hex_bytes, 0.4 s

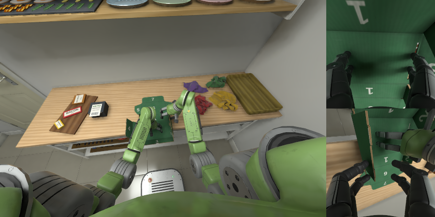R 26 649 388, -38 91 16, -93 -36 -12, 50, tips 19 -34 147, 18 33 146, -18 33 146, -18 -34 147. L -86 783 331, 0 100 1, -99 0 -13, 126, tips 18 74 146, 18 -74 146, -18 -74 147, -18 74 147. Base. Camera 1658, 0 82 57, 100 0 0

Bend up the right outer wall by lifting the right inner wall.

8118838338178048059C97F480A7F58008008008008008008008008007FF804801800800800129800800800800800800800800800800800800800800800
